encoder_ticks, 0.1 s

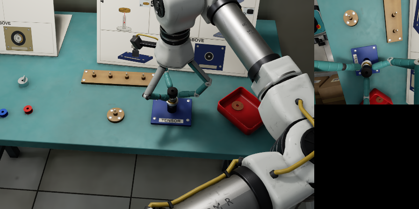R joints 101 71 -86 94 -88 99 -111, 524 -391 928, 0 0 -100, 70 -72 0, 29, tips 0 -21 167, 18 10 167, -18 10 167. Torso joints 263. Base. Camera -38 -342 1622, 62 -1 -78, -4 -100 -1
3203,2853,1073,3113,1046,3172,784,29,0,-21,167,18,10,167,-18,10,167,263,0,0,2048

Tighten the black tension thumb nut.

3191,2852,1088,3112,1043,3177,374,29,0,-21,167,19,10,167,-18,10,167,263,0,0,2048
